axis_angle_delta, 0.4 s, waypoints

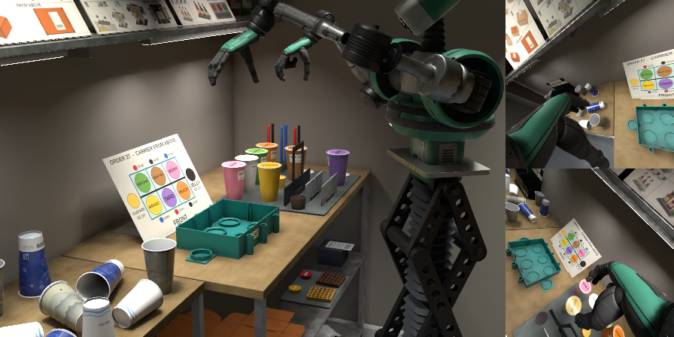R 285 -464 477, 2 4 -100, 99 -12 1, 63, tips 15 7 124, 24 83 126, 6 87 125, -10 40 66, -21 39 60. L 551 -36 529, 0 0 -100, -100 0 0, 96, tips 15 12 123, 21 -106 124, 4 -106 125, -13 -107 122, -28 -104 102. Base. Camera 799 1697 754, -16 -95 -26, -99 17 -1

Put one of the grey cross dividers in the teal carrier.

right position: -3.7 -3.1 -9.8; rotation: 0.20 0.34 -0.92 14.0; gripper: 3.4; thumb: 0.0 1.7 0.0; index: 0.0 -1.3 0.0; middle: 0.0 -1.3 0.0; ring: 0.0 0.0 0.0; little: 0.0 0.0 0.0
left position: -0.1 0.0 0.1; rotation: -0.18 -0.98 -0.08 0.2
base: 0.0 0.0 0.0
